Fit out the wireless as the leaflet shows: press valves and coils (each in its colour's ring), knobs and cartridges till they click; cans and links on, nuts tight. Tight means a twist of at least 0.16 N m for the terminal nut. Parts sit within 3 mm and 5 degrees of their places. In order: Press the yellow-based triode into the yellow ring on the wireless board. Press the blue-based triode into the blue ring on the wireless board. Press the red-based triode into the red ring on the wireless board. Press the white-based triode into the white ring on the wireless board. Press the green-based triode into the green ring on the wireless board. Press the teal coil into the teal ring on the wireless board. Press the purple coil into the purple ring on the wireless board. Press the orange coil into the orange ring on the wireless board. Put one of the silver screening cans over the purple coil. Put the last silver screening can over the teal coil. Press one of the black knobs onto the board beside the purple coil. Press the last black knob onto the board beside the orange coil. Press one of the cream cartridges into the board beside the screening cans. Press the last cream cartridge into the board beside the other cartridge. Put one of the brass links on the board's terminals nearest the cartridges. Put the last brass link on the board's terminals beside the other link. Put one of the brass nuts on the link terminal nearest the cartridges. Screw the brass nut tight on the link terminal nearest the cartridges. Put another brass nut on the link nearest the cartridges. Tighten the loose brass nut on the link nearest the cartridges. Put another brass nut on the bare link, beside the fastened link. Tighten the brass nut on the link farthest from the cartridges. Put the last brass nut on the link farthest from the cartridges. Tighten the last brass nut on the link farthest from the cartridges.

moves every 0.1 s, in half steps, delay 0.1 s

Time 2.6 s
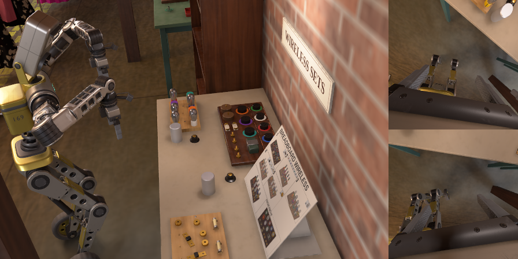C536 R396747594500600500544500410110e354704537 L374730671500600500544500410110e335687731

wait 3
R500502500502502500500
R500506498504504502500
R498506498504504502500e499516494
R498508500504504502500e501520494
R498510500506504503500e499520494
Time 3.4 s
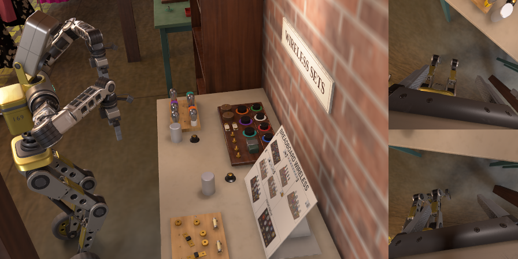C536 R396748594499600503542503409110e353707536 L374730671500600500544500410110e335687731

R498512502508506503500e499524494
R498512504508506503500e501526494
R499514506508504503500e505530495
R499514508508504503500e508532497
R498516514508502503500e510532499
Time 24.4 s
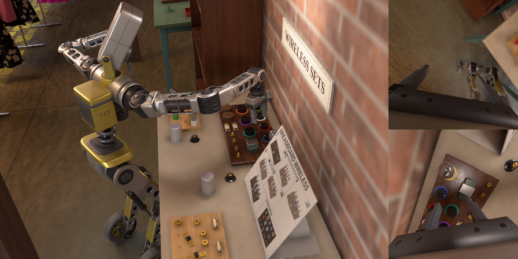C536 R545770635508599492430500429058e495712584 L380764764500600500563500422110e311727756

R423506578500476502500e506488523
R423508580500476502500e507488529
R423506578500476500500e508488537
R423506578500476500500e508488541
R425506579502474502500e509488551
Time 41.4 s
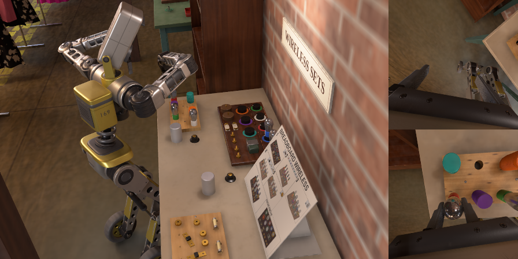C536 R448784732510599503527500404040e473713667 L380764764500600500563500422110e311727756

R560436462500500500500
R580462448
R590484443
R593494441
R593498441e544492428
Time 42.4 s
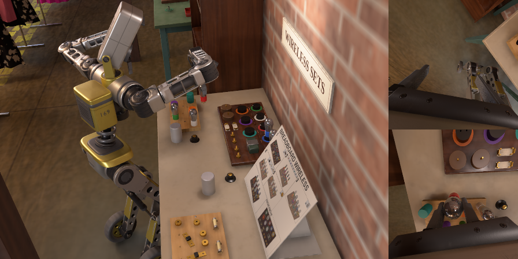C536 R492773704510599503527500404039e496708630 L380764764500600500563500422110e310727756

R593498441
R593498441
R593496441e507504452
R593496441e504504458
R592496443e504508464
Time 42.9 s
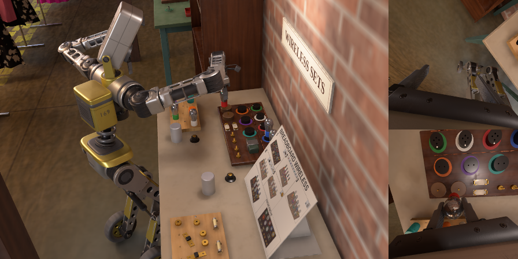C536 R518772688510599503527500404039e499710615 L380764764500600500563500422110e310727756

R593498441
R593498441
R593498441
R593498441
R590502443
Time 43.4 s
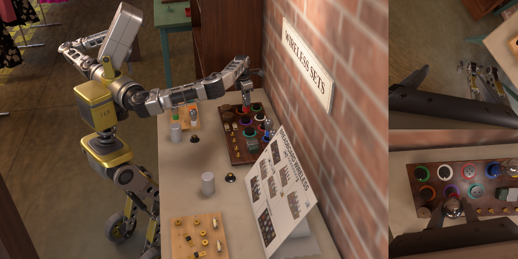C536 R544772671510599503527500404039e500714609 L380764764500600500563500422110e310727756

R575516454
R556534466498500500500
R532536483
R510528497
R500514502
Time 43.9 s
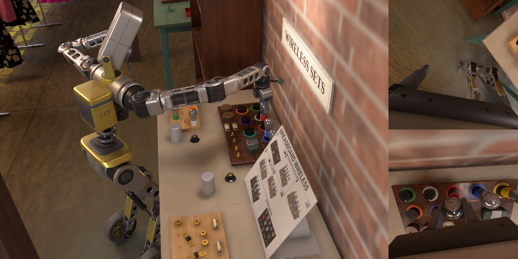C536 R560778662510600502526500404039e501719613 L380764764500600500563500422110e311727756

R498506500
hold
hold
hold
hold
R500504500502498498500
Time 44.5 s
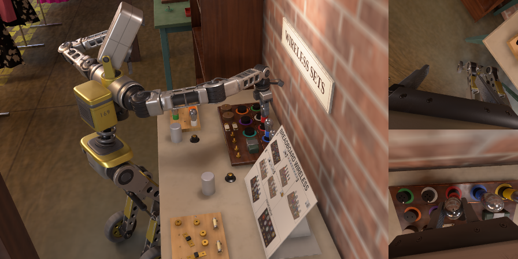C536 R560780662510599502526499404039e501720612 L380764764500600500563500422110e311727756

R500508500502496498500
R500510500
R500510502
R500510500
R500510500
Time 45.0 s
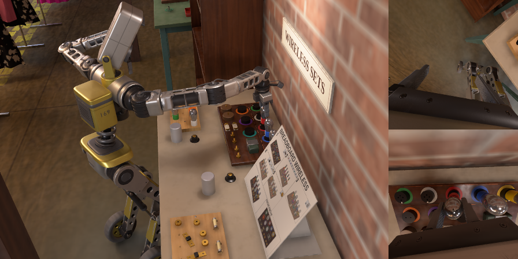C536 R560782662511599503528500404039e501721612 L380764764500600500563500422110e311727756

R500512498
R500512500
R500512500
R500510500
R500512498
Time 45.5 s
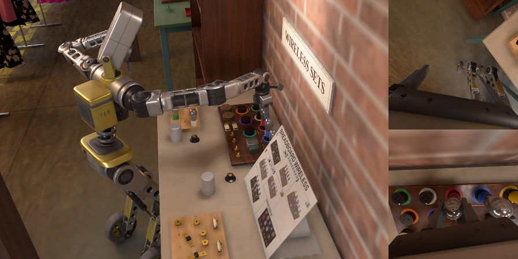C536 R560785662511599504528500404039e501722612 L380764764500600500563500422110e311727756

R500516498
R500522498
R500526500
R500530500
R500534500
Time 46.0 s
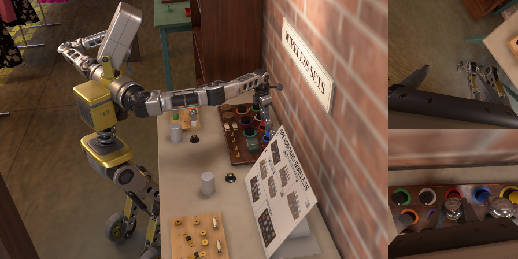C536 R560785662511599504528501404039e501722612 L379764763500600500563500422110e311727756

R500540500
R502504500
hold
hold
hold
